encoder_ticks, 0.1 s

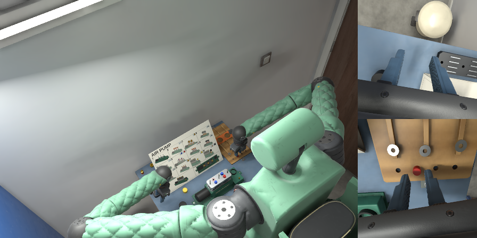R joints 67 54 -108 119 -123 67 66, 541 -230 50, 0 0 -100, 17 -99 0, 24. L joints 78 60 -115 125 -123 80 -16, 535 338 124, 0 27 -96, 100 0 0, 42. Torso joints 898. Base. Camera -205 496 1636, 58 -28 -76, -53 -84 -10
2810,2657,814,3407,648,2805,2793,24,2939,2735,735,3473,652,2963,1864,42,898,0,0,2048

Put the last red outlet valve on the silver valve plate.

2796,2650,813,3392,638,2795,2792,24,2939,2735,735,3472,652,2963,1863,42,897,0,0,2048
